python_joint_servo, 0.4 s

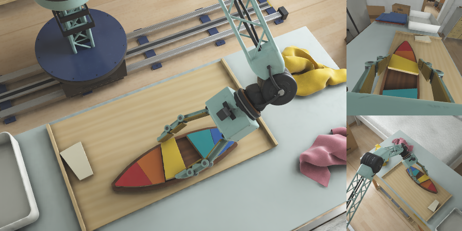R joints -18 71 62 -51 79 -46, 981 40 868, -2 -81 -58, -100 2 0, 106. Torso joints 144. Camera 1269 -149 1804, -38 23 -89, 45 89 4
arm.servo_j([-0.318, 1.230, 1.074, -0.897, 1.380, -0.796])
arm.gripper.move(0.106)
torso.move(0.144)

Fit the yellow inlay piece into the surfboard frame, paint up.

arm.servo_j([-0.316, 1.231, 1.079, -0.893, 1.363, -0.783])
arm.gripper.move(0.094)
